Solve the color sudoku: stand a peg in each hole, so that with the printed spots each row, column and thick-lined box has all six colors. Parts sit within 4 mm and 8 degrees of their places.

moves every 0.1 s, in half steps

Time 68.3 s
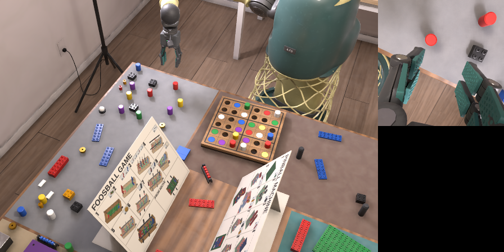C549 R474810621498599487403501525056e476750747

R398500552512500500500
R400500552512500500500
R400502552510498502500
R400508552510498502500
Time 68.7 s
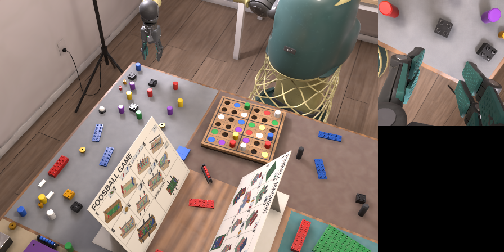C549 R452811632499600494403501523056e477757753

R402516552510500500500
R414528546510500500500
R432542534508500502500e498520504
R456544522
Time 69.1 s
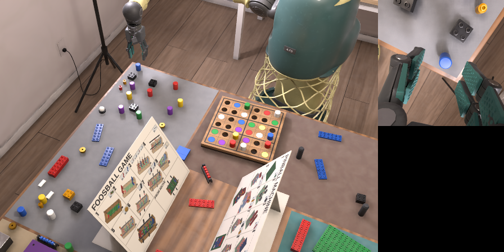C549 R436818641501600499403501523056e477761755

R478536512
R492520504502500502500
R500508500
hold
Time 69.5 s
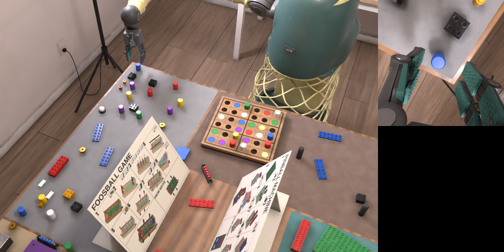C549 R433822642500600500403500523056e476763755

hold
R502496498
hold
hold
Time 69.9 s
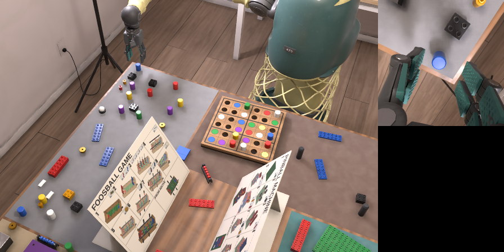C549 R434822642500600500403500523056e476763755

R502498500
hold
hold
hold
R502498498
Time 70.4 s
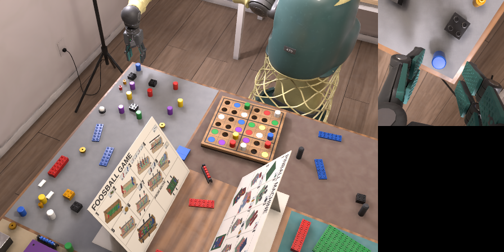C549 R434822642500600500403500523056e476763755

R502500498500500500486
R504510498
R504524500
R504534500
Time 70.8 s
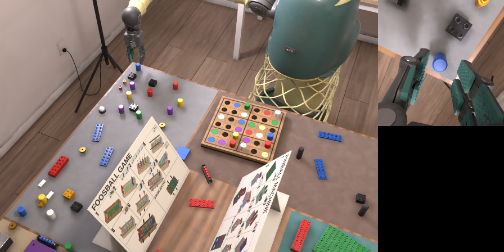C549 R434825642500600500403500523042e476763755

R504538498
R504534498
R502528500
R502518500500500502500
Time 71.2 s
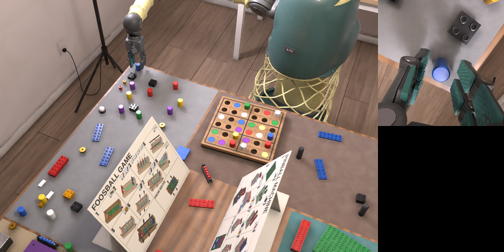C549 R435832642500600500403500523042e476764754

R500512500
hold
R502500500
R502498500500500500475
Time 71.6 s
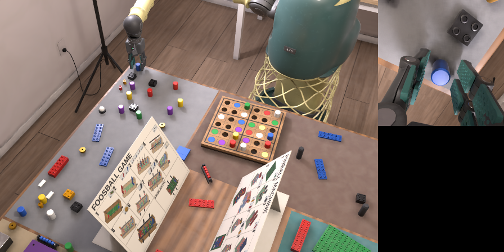C549 R435834642499600500403499523042e476765754

hold
hold
hold
R502496500
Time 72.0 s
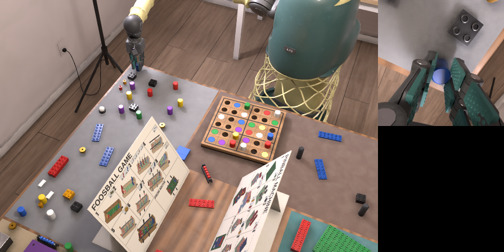C549 R435834642500600500403500523022e476765754

R502478500500500500494
R502458498
R506434494
R512418488
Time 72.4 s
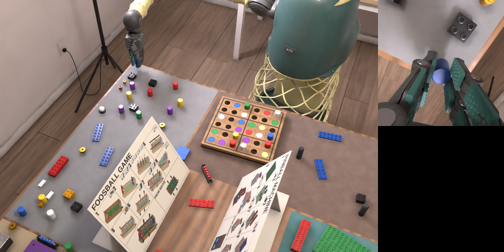C549 R435826641500600500403500523022e476763755

R532420472
R552436454502502500500
R568458438e494446462
R578474430e492450454
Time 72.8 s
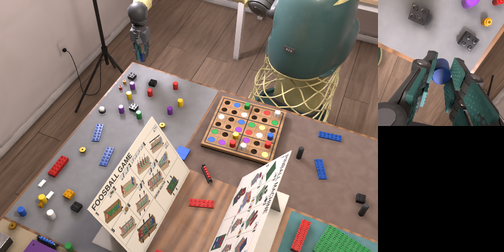C549 R445812632499600501403499524022e476752748

R580488428500502498500
R580494428498502498500
R580500428498502498500
R576502430e496452434
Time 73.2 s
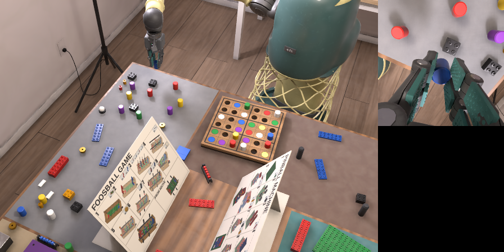C549 R462810617499600501403499525022e475738735

R578502428498502498500e498454430
R582500426e500454426
R582500426498502500500e502456422
R580500428e504458418
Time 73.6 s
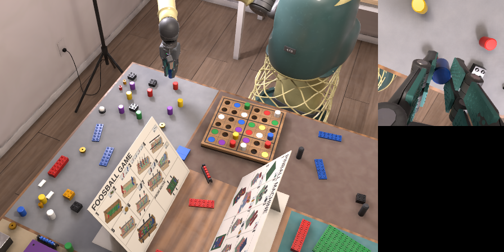C549 R479810601499600501404499526022e475728718

R580500428498502498500e508458416
R580500428498504498500e512460414
R580500426e514466412
R580500426498502498500e518468410
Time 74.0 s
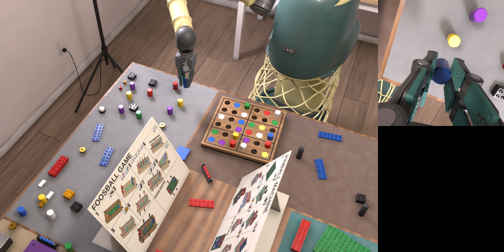C549 R497810585499600501404499528022e477718698

R580500426498502498500e520470408
R580500428e524474408
R580500428498502500500e528476408
R580500426498504500500e530480408
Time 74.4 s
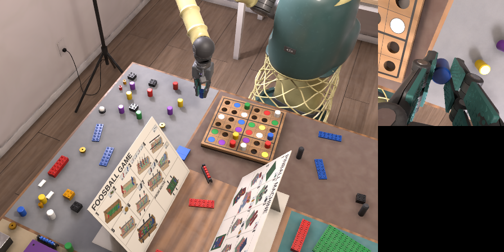C549 R514810569499600501405499530022e483712677

R580500426e532482408
R580500426498502498500e536486410
R578500428e540488412
R578500428500502498500e542492412
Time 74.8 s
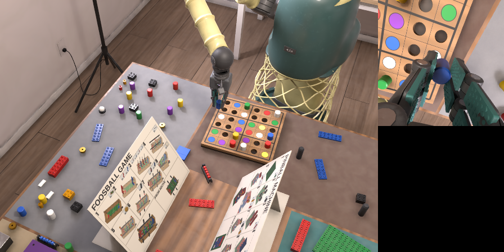C549 R532811553499600501405499532022e491708656

R580500426e544494412
R580500426498502500500e548496414
R578500428e550498418
R580504428498502500500e552504420
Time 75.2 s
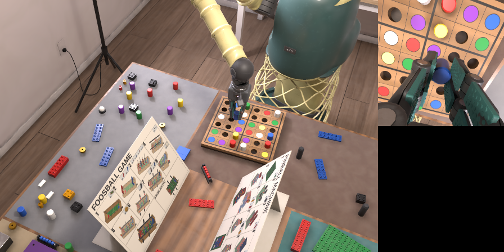C549 R549811537499600501406499533022e502707637

R578510428e554508420
R574514430498502498500e552514424
R562524442e544518434
R546532456e534518448
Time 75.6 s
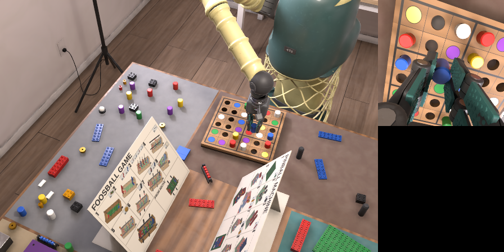C549 R565814522500600501406499534022e513710620

R528532474e518518466
R512524488e506514482
R502514496e500508494
R498504500e500502498
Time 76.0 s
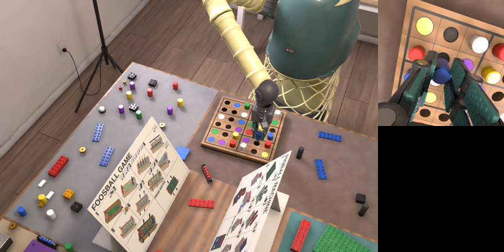C549 R569820519500600500406500534022e516713615

hold
hold
hold
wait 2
R500500502
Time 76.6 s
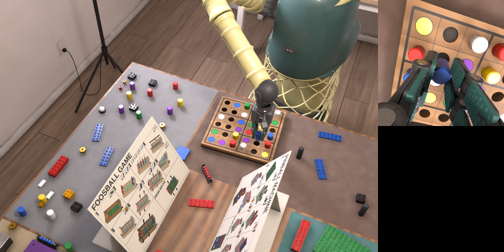C549 R568820519500600500406500534022e516712615

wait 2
R500500500
hold
R500506500
R498516500
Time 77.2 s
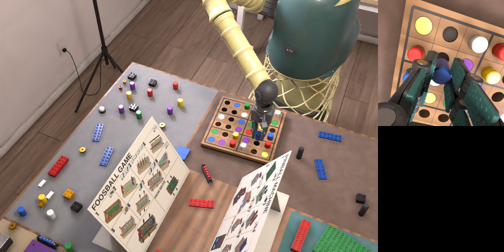C549 R568820519500600500406500534022e516713615

R498524500
R498526498
R500522498e496514492
R500518500e496512494
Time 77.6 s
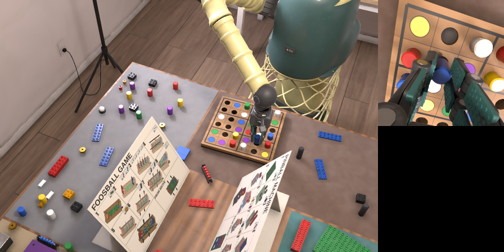C549 R568826519500600500406500534022e515715613

R500518500e500508494
R500516500e500508494
R500516500e500508494
R500514500e500506494
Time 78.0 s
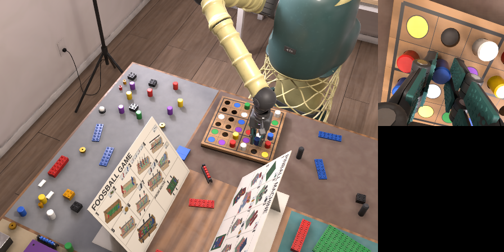C549 R568829519500600500406500534022e515717612

R500510500e500504496
Re502502498
hold
hold
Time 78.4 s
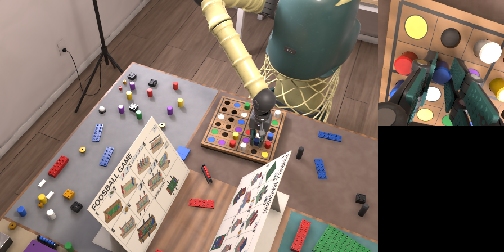C549 R568831519500600500406500534022e515717612

hold
R500500500500502500511
hold
hold
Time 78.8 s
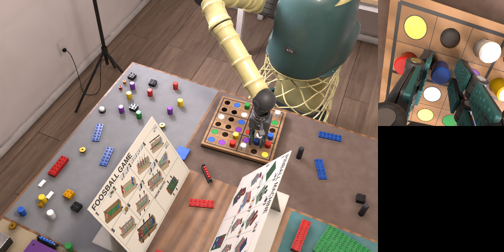C549 R568831519500600500406500535033e515717612

hold
R502490500
R502470500
R494448502500498502523e496478520
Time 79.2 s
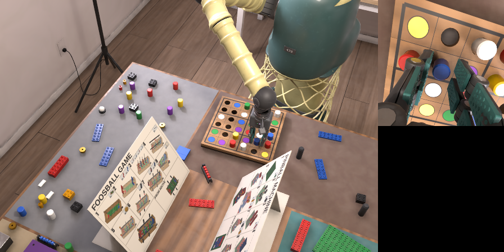C549 R568826519500600500406500535033e516716612

R484430506500496502500e488476530
R464430512500494500500
R438440522500492500500
R418458528500490500500e450494560
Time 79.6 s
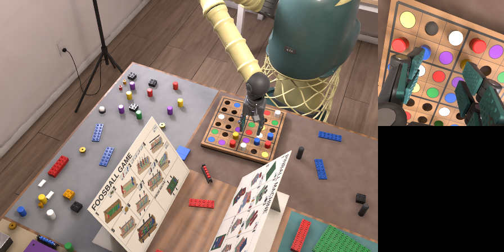C549 R557812522499600500405499530056e511710622

R406476532502490500500e444506560
R402490532502490500500e446512558
R400496532500490500500e448514558
R400498534500488500500e450514558
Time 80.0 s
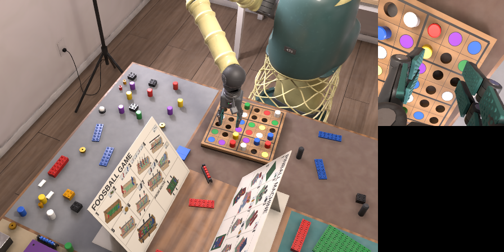C549 R536810530500600500402500522056e499713635

R400500534500488500500e454516556
R402500532500488502500e458518554
R400500532500488502500e460520552
R400498534502488502500e462520552
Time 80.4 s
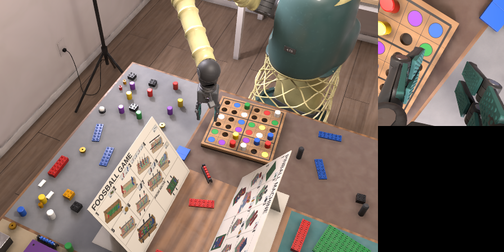C549 R513810537500600500401500513056e489717648

R402500534502488502500e466522550
R402500532500488502500e468522550
R402498532500488500500e470522550
R402498532500488500500e472522546
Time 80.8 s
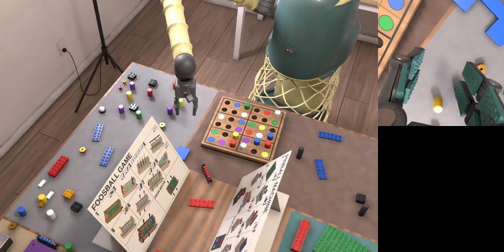C549 R492810544500600500400500503056e481722659

R400500532500488502500e476522544
R400500534500488502500e478520540
R402500534500488502500e480522538
R402500532500488502500e482522534
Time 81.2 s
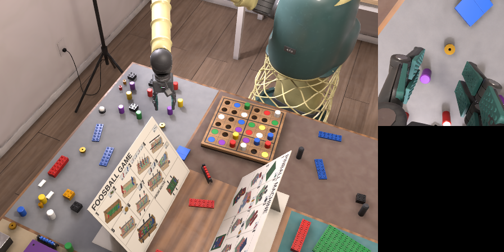C549 R470810552500600500400500493056e476727669

R402504532500490502500e482524530
R402508532500492502500e484522526
R406518532500492502500e484526520
R418532528500492502500e486528514
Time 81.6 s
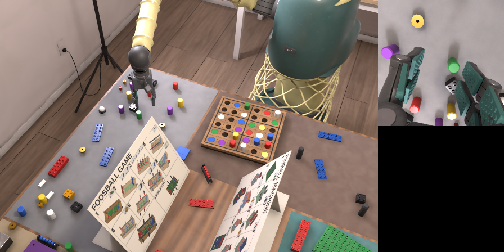C549 R448813559500600500401500487056e472733675

R440544520500494500500e488530506
R464542512500496500500e490526502
R484532504500498502500e494516498
R496520500
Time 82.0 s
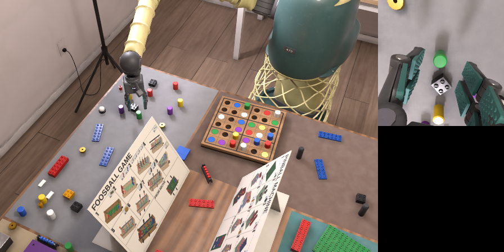C549 R441822561500600500401500484056e470738676

hold
R502500500
hold
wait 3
R504498500
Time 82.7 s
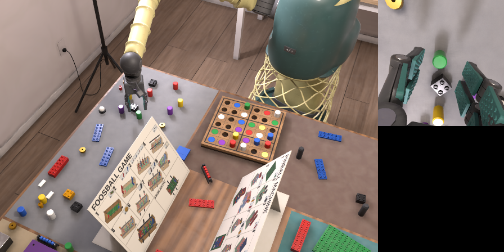C549 R441822561500600500401500484056e470738676

R504498498
hold
hold
hold
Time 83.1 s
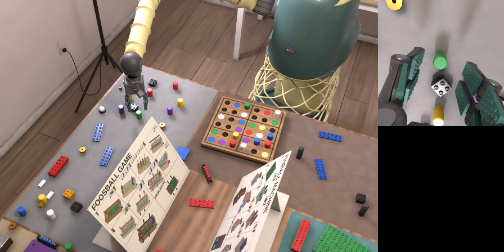C549 R441822561500600500401500484056e470738675

R502510500500500500486
R502524500
R502534500
R502538498
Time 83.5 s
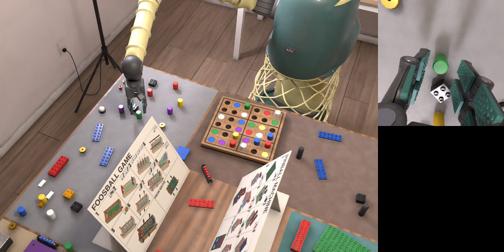C549 R442828561500600500401500484042e470740675

R502536500
R502530500e494518496
R502520500500500500500
R502512500
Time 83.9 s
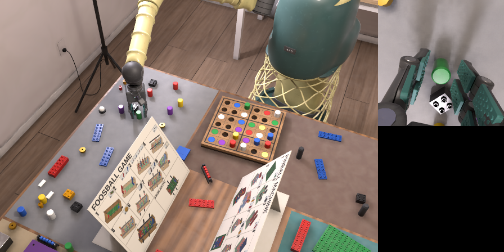C549 R442834561500600500401500484042e469743674

hold
hold
R500498500500500500475
R500500500
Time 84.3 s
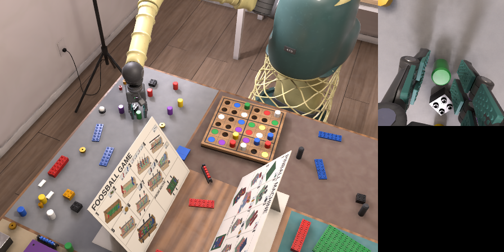C549 R442834561500600500401500484039e469743674

hold
hold
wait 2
R500496500500500500495
R500478500
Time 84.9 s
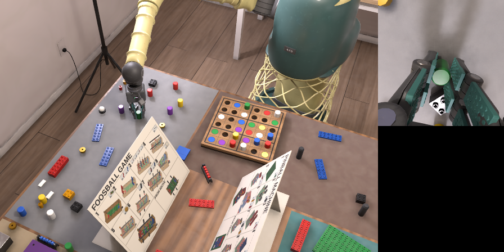C549 R442834561500600500401500484022e469743674

R502458500
R508434498500502500500
R516420494502504500500e510470504
R536420484502506500500
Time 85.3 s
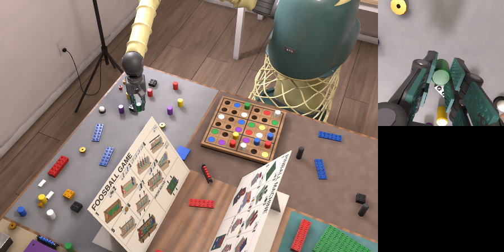C549 R444819560500600500401500486022e470737675

R560436474500506500500
R580456466500508500500e518466478
R592474460502510500500e518474470
R596488458502510498500e518478464
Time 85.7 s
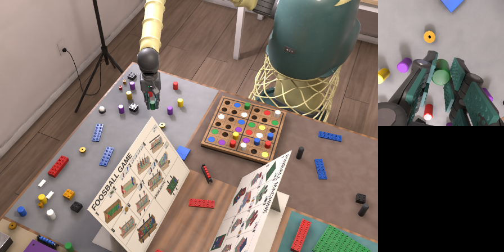C549 R462811552499600501400499493022e474730670

R598496458500510498500e518478462
R598498458498512500500e520478460
R600498458500512500500e524480456
R600498458500512498500e526480452
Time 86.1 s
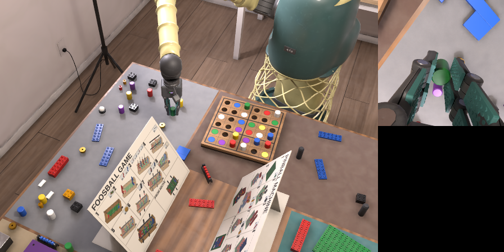C549 R484810543499600501400499502022e479725661

R598498458500514498500e528478452
R598498458500514498500e528482450
R598500458500512498500e532482448
R598502458500512500500e536482446
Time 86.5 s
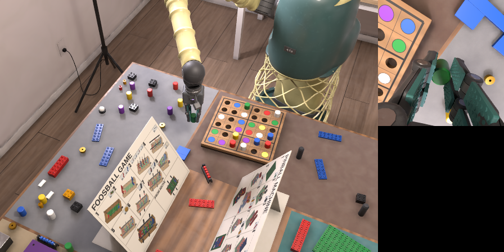C549 R505810534500600501401500512022e486721649

R598500458500514500500e538482446
R598498460500514498500e540484444
R598498460498512498500e542484444
R598500458498512500500e544486444
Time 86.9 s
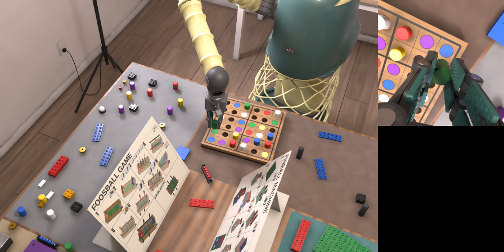C549 R526810525500600500402500522022e495717637

R598500458500512500500e548488440
R598502458500510500500e550492440
R598502460500510500500e552492442
R596508460500510498500e554496442
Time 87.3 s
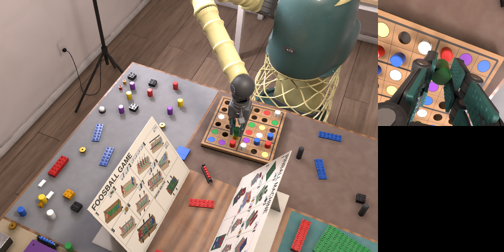C549 R548811515499600501405499530022e506714623

R592514460498508498500e554500444
R578526466498506500500e544508450
R558532476500506500500
R534530486
